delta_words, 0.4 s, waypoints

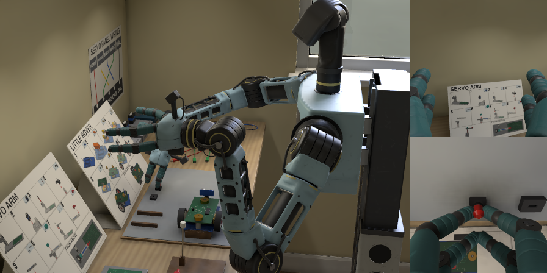R -170 940 1942, -28 96 5, -16 1 -99, 5, tips 18 -11 130, 19 11 131, -19 4 130, -19 -5 130. L -161 495 1277, -93 7 37, 37 -3 93, 112, tips 19 66 131, 19 -66 131, -19 -66 131, -19 66 131. Base. Camera 980, 0 37 93, 100 0 0

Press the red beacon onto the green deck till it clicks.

R left 7 down 1 tipnear 2 tipright 14 close 5t500530480i500455462m500460462r500540463 L right 1 up 1 tipaway 0 B500500500
